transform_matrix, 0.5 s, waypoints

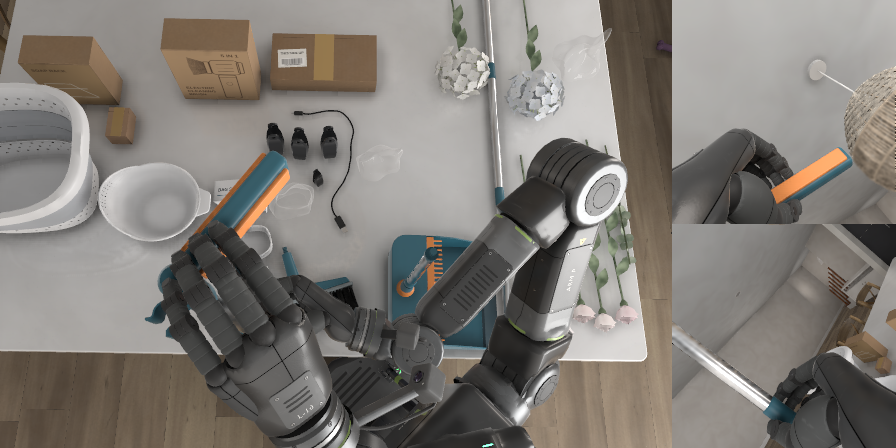R 329 34 1452, 36 93 7, 93 -37 8, 12, tips 16 32 124, 23 60 125, 5 58 124, -12 57 121, -28 57 109. L 329 2 1769, 99 -14 -5, -4 10 -99, 21, tips 15 -27 124, 20 -64 125, 4 -63 125, -12 -64 121, -28 -61 109. Camera 202 10 2171, 19 -20 -96, -70 -72 1
right matrix: -0.102 0.927 0.361 0.329 -0.030 -0.366 0.930 0.034 0.994 0.084 0.065 1.452; gripper: 0.012; thumb: 0.016 0.032 0.124; index: 0.023 0.060 0.125; middle: 0.005 0.058 0.124; ring: -0.012 0.057 0.121; little: -0.028 0.057 0.109
left matrix: -0.140 -0.040 0.989 0.329 -0.985 0.104 -0.136 0.002 -0.098 -0.994 -0.054 1.769; gripper: 0.021; thumb: 0.015 -0.027 0.124; index: 0.020 -0.064 0.125; middle: 0.004 -0.063 0.125; ring: -0.012 -0.064 0.121; little: -0.028 -0.061 0.109

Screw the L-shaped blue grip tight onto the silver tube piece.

right matrix: -0.110 0.927 0.359 0.329 -0.037 -0.365 0.930 0.034 0.993 0.089 0.074 1.452; gripper: 0.000; thumb: 0.018 0.064 0.110; index: 0.020 0.041 0.117; middle: 0.005 0.050 0.121; ring: -0.012 0.054 0.120; little: -0.028 0.056 0.109
left matrix: -0.512 0.000 0.859 0.315 -0.854 0.109 -0.509 0.004 -0.093 -0.994 -0.056 1.769; gripper: 0.005; thumb: 0.014 -0.048 0.118; index: 0.021 -0.052 0.121; middle: 0.004 -0.059 0.124; ring: -0.012 -0.063 0.121; little: -0.028 -0.060 0.108
